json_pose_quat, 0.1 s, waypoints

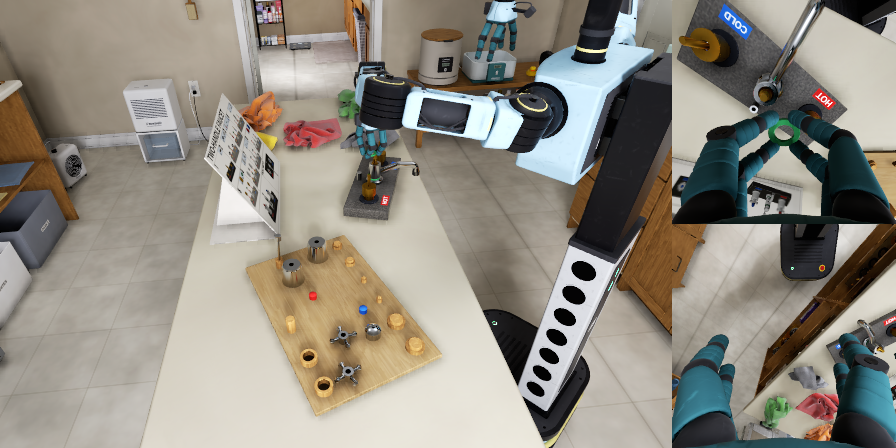R 363 -193 368, 0 0 -100, 0 100 0, 112, tips 19 -66 131, 19 66 131, -19 66 131, -19 -66 131. L 494 205 154, -1 1 -100, -94 35 1, 8, tips 19 11 130, 19 -13 130, -19 -12 130, -19 14 130. Base. Camera -259 1073 767, 58 -55 -61, -71 -70 -4
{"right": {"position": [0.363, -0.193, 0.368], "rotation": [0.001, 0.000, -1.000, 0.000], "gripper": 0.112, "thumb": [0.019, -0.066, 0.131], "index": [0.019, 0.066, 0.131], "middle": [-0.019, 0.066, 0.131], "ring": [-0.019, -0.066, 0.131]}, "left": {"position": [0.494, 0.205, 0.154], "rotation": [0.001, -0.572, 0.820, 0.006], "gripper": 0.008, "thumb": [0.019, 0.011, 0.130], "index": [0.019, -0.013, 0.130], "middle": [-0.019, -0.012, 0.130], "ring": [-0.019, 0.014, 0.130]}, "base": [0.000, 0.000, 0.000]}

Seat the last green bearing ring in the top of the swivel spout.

{"right": {"rotation": [0.000, 0.000, -1.000, -0.001]}, "left": {"position": [0.508, 0.169, 0.137], "rotation": [0.002, -0.565, 0.825, 0.000], "gripper": 0.000, "thumb": [0.018, 0.008, 0.129], "index": [0.019, -0.008, 0.128], "middle": [-0.019, -0.007, 0.128], "ring": [-0.019, 0.009, 0.129]}}
